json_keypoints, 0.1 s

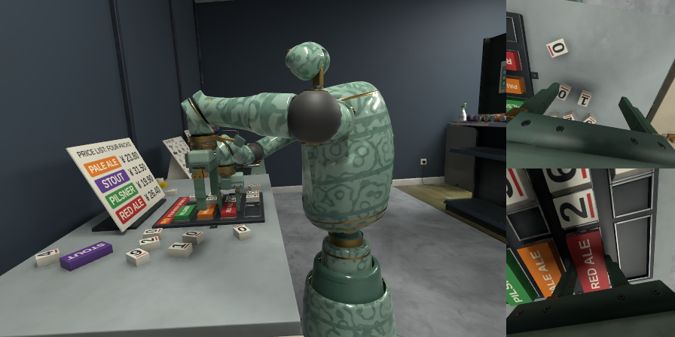R 413 117 884, 0 0 -100, -99 -11 0, 49. L 401 387 1002, 0 -1 -100, 0 100 -1, 110. Base. Camera 206 1041 1188, 12 -98 -18, -99 -11 -7
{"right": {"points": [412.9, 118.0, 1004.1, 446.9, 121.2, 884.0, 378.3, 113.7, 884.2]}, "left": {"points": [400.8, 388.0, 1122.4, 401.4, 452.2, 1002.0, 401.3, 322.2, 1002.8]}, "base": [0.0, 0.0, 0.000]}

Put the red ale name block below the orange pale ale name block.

{"right": {"points": [412.2, 116.4, 1005.1, 452.8, 121.1, 885.2, 372.1, 112.4, 885.1]}, "left": {"points": [400.9, 388.0, 1122.4, 401.5, 452.2, 1002.0, 401.4, 322.2, 1002.8]}, "base": [0.1, 0.1, 0.000]}
